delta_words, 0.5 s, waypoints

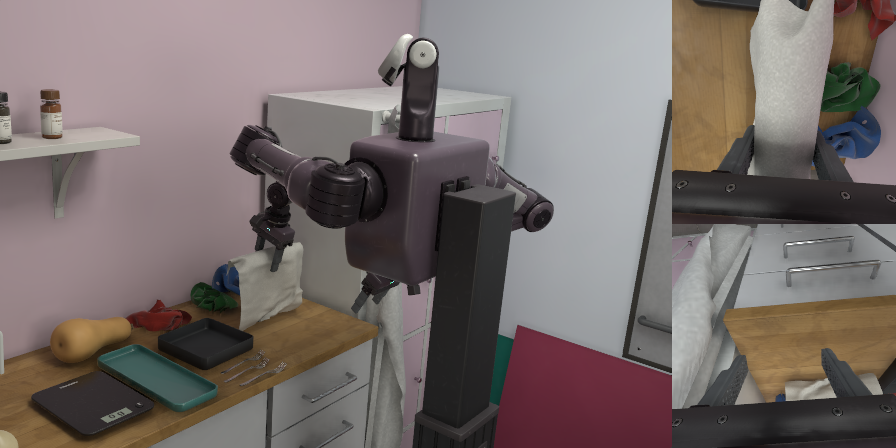R 124 724 1796, -38 87 32, -64 0 -77, 80. L -151 655 1887, -19 97 17, -74 -25 62, 56. Base. Camera 1708, 2 27 96, 100 -6 0

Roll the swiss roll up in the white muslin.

R right 0 L left 5 down 15 away 5 tipaway 0 close 3 B500500500
